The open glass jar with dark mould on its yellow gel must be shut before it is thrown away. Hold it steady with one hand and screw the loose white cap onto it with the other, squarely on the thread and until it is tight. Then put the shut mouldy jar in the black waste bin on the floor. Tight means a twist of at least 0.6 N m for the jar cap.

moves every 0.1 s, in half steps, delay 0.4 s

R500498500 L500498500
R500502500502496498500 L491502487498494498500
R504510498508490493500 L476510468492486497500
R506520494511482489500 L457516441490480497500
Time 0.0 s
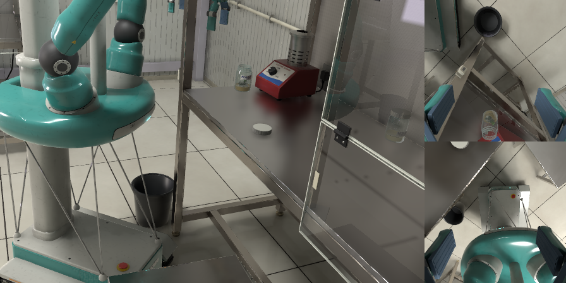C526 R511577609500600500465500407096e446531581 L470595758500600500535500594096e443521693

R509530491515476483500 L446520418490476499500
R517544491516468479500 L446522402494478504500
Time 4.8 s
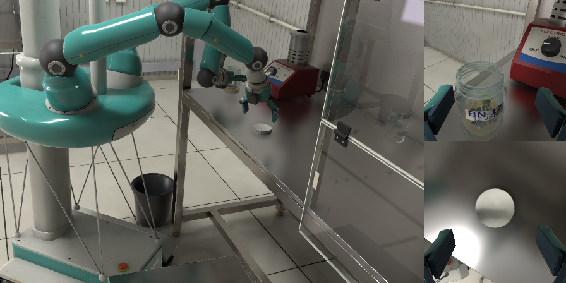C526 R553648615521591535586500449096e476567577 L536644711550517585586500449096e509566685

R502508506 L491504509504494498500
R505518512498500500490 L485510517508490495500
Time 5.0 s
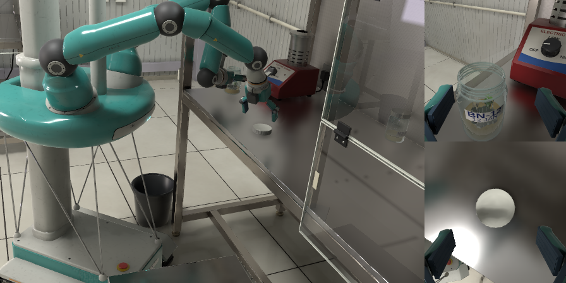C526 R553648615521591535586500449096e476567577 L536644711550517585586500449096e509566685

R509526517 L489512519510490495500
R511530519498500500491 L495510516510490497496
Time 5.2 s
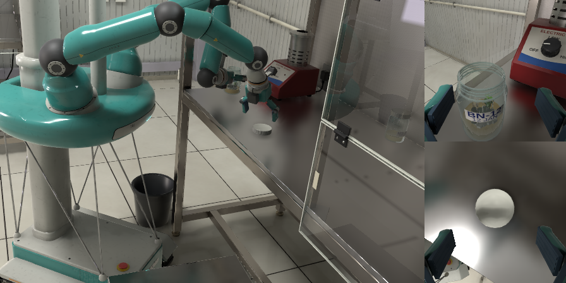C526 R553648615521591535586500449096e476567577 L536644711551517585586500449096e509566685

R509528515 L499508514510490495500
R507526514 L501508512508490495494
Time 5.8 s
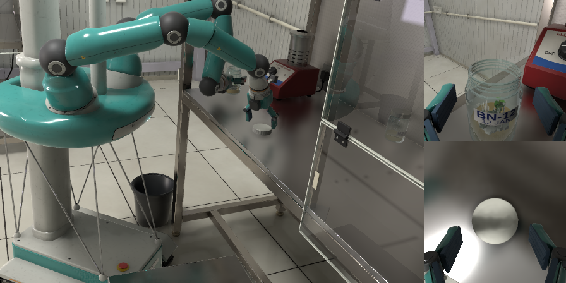C526 R556656619520592534586500449082e479575581 L534648716542507590591500458091e513574686

R502506504 L500502506504496498500
hold
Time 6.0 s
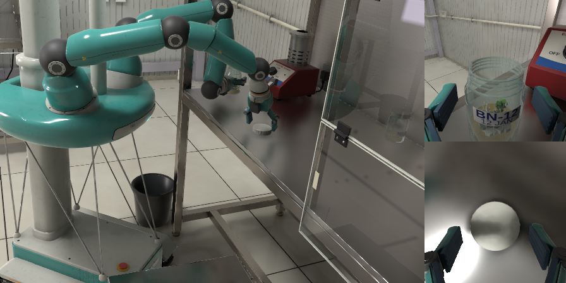C526 R556658620520592534586500449080e480577582 L534649717539504592592501461090e514577686

L498498502
R498496500500500500482 L498498502500500500460
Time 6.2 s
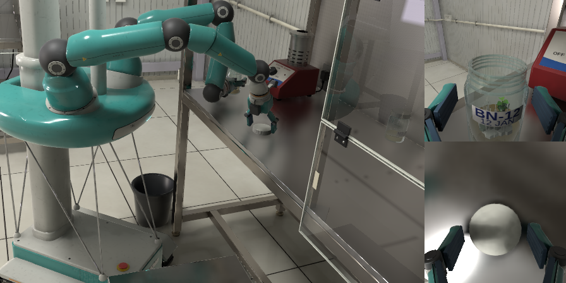C526 R556660621520592534586500449078e481579583 L534650718537502593593500463090e514581687

L498498500500500500460
L500498500500500500460
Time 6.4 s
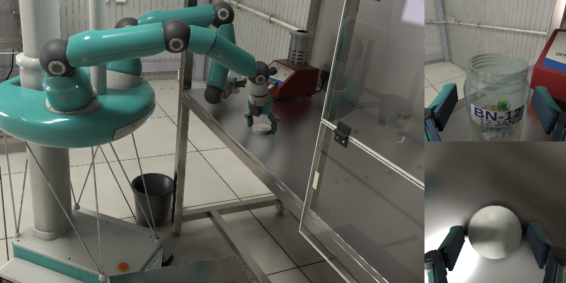C526 R557661621520592534586500449078e481580583 L535651719535500594594500465090e515582687

hold
hold
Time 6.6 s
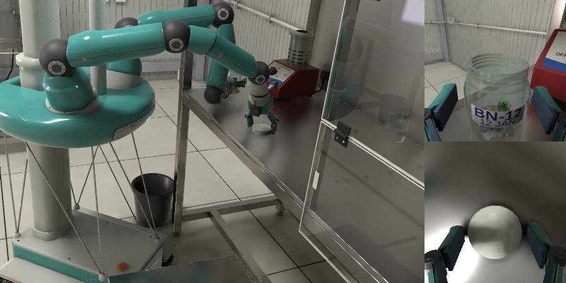C526 R557661621520592534586500449078e481580583 L535651719536500593593500464090e515582687

L498496500
R500498500500500500495 L498496500500500500460
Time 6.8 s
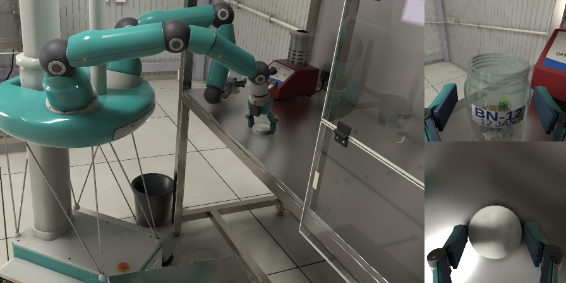C526 R557661621520592534586500449066e481580583 L534651719535500593593500465090e515582687

hold
hold
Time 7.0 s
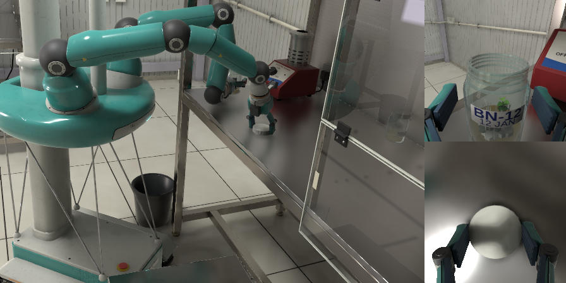C526 R557661621520592534586500449064e481580583 L535651719535500593593500465088e515582687

hold
hold
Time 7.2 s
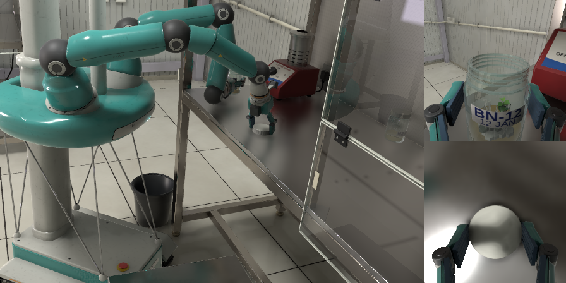C526 R557661621520592534586500449064e481580583 L535651719536500593593500464068e515582687

hold
hold
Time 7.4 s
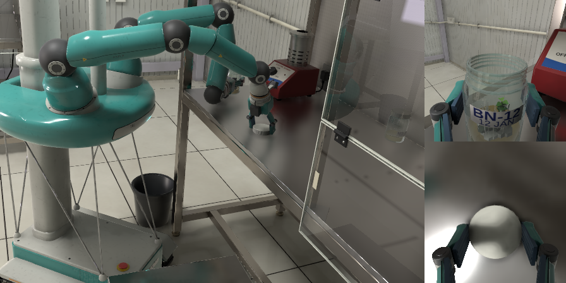C526 R557661621520592534586500449064e481580583 L535651719535500593593500465067e515582687

hold
hold
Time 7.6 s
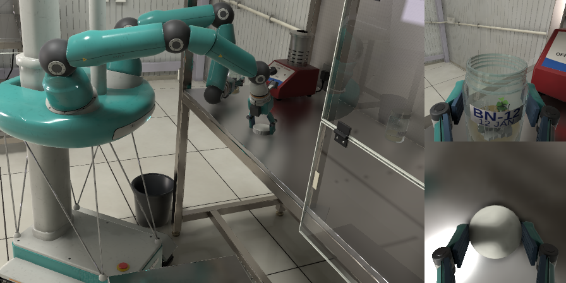C526 R557661621520592534586500449064e481580583 L535651719535500593593500465066e515582687

L500496500
hold
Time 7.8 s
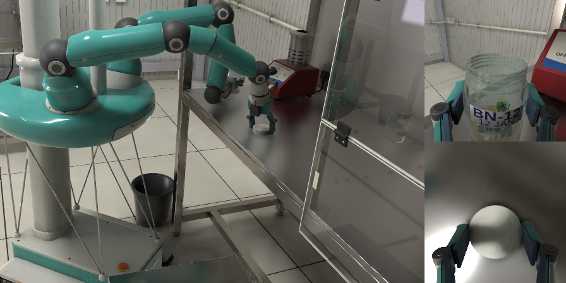C526 R557661621520592534586500449064e481580583 L535651719535500593593500465066e515582687

hold
R498496500 L500492498
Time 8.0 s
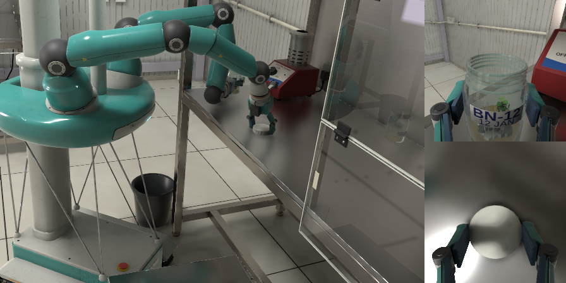C526 R557661621520592534586500449064e481580583 L535651719535500593593500465066e515582687

R498488498 L504480480500504500500
R498478496 L513468455500510500500
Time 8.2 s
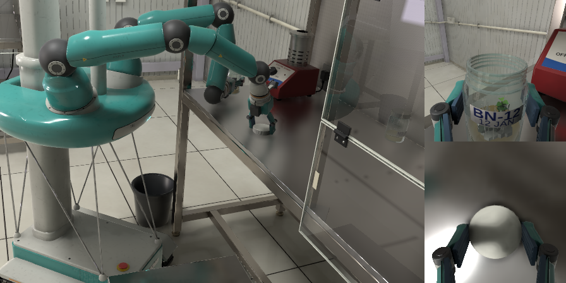C526 R557661621520592534586500449064e481580583 L535651719535500593593500465066e515582687

R498466494 L522472422500518500500
R496460494502498498500 L528484398500526500500
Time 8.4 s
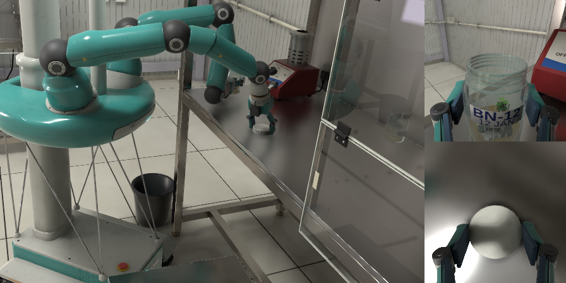C526 R557661621520592534586500449064e481580583 L535651719535500593593500465066e515582687

R495454492 L531494385500530500500
R495448486502498500500 L531496381500532500500
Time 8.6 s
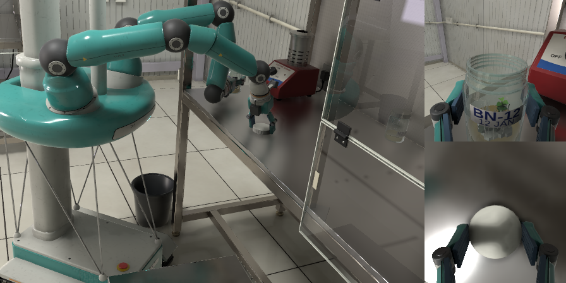C526 R557660621520592534586500449064e481580583 L536649716538500593593500462066e515581686

R493444483504498500500 L529496379500534498500
R490446479504498498500 L527496378500536498500
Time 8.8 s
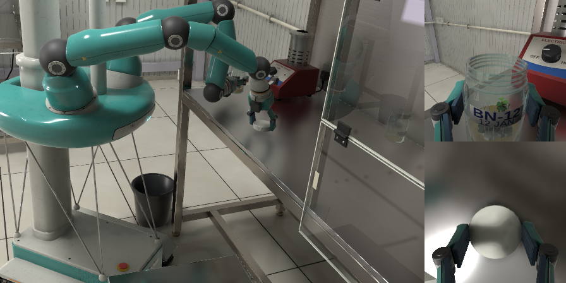C526 R557657620520592534586500449064e480578583 L538646709542500591591500458066e515578680

R490448473504498498500 L523496378500538500500
R488450469506498498500 L519498378500540500500
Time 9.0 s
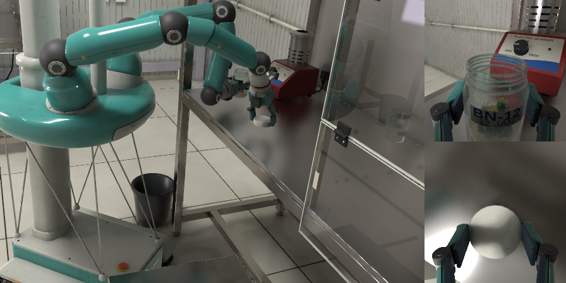C526 R556651619521592535586500449064e479574581 L542646694554500584584500446066e515578671

R485452467506496498500 L517498378500542500500
R485454465506496498500 L515496377500542500500
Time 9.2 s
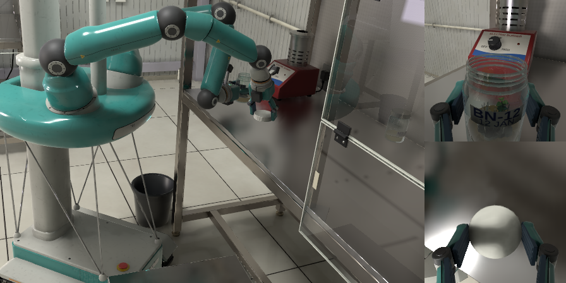C526 R556645617521591536587500450064e478570580 L545646680565500576576500435066e515578662

R487456463506496498500 L511496375500542500500
R487456461506496498500 L509496375500544500500
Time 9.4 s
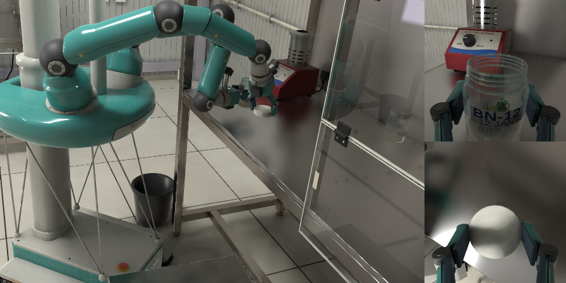C526 R555640614521590538587500451064e476566577 L547646667575500566566500425066e514578653

R485458461506498498500 L507498375500546500500
R485460463506498498500 L505498375500544500500
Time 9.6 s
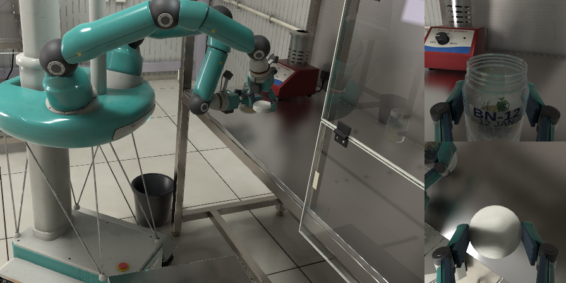C526 R553635610522589540588500452064e474562573 L549646654584500554554500416066e512578646

R485474463506496498500 L503496373500544500500
R487490465504496498500 L501498376500544500500
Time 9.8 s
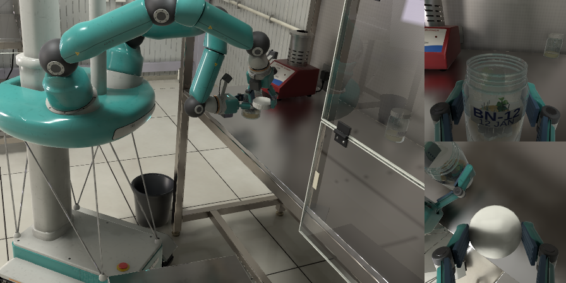C526 R552631606522588543588500453064e472559570 L550646640591500540540500409066e509578639

R490506475504498498500 L498504390500540500500
R493516483 L497508408500534500500
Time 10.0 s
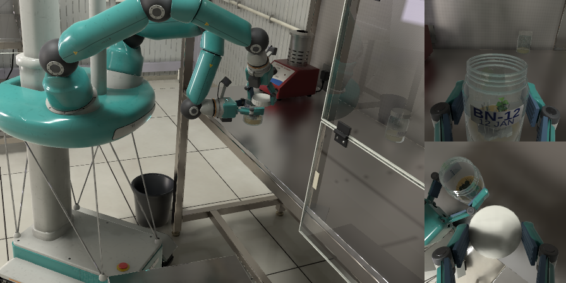C526 R550627602523586545589500454064e469556566 L551646626597500525525500403066e507578634

R495520488502498498500 L497516438500524500500
R495520490 L500520468500514500500
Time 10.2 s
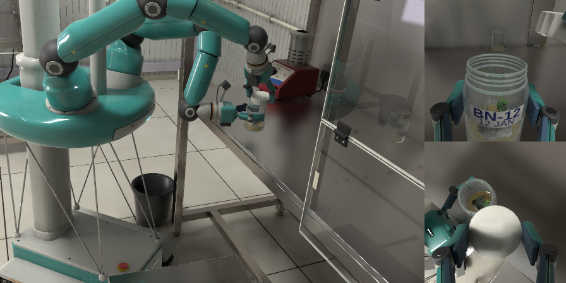C526 R549625598523585547589501455064e467554563 L551646613600500509509500400066e505578630

R495518492 L501514488
R496512494
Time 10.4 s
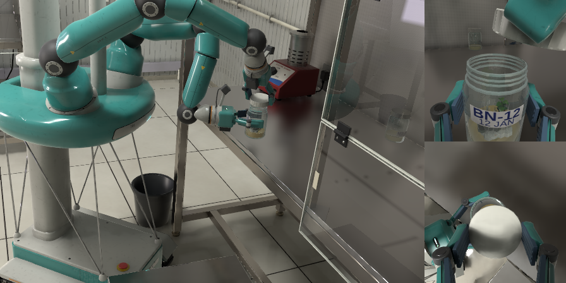C526 R548626595523585548590501456064e467553561 L551647601600500496496500400066e503579627

R496506496
hold
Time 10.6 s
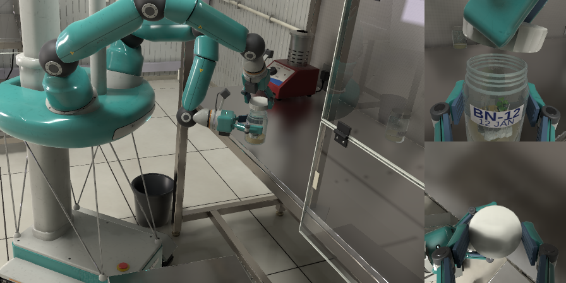C526 R548629594524584549590500456064e467554560 L551649595599500488488500401066e502581625

hold
hold
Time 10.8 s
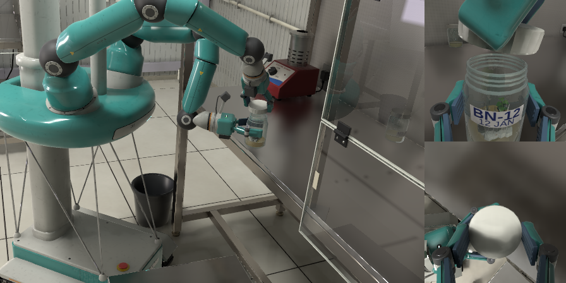C526 R547631593524584549590500456064e467555559 L551651594599500487487500401066e503583625

hold
R500500500502500500500
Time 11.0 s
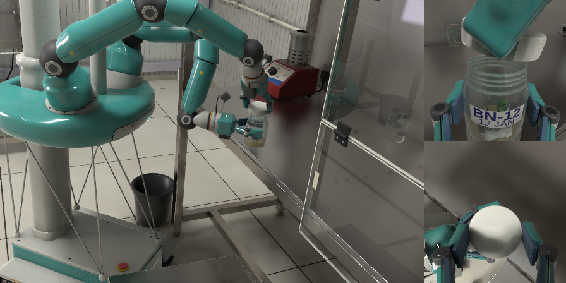C526 R547631593524584549590500456064e467555558 L551651594599500487487500401066e503583625

R502506500
R502508500
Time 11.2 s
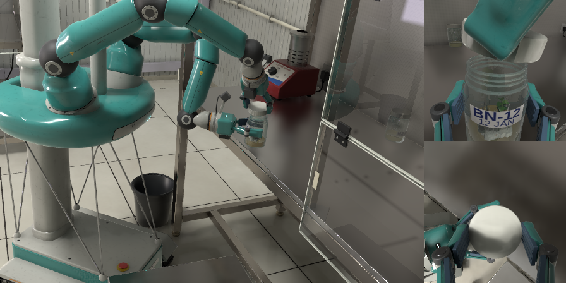C526 R547631593524584549590500456064e467555558 L551651594599500487487500401066e503583625

R502508502
R500508502
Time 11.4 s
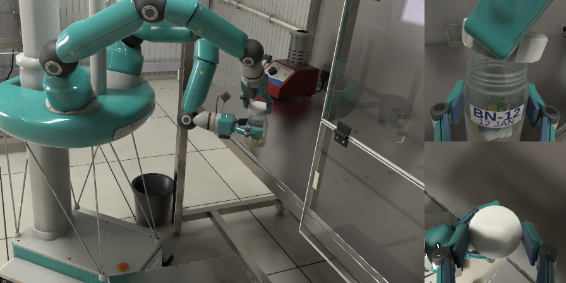C526 R547631593524584549590500456064e467555558 L551651594599500487487500401066e503583625

R500508500
R500504500
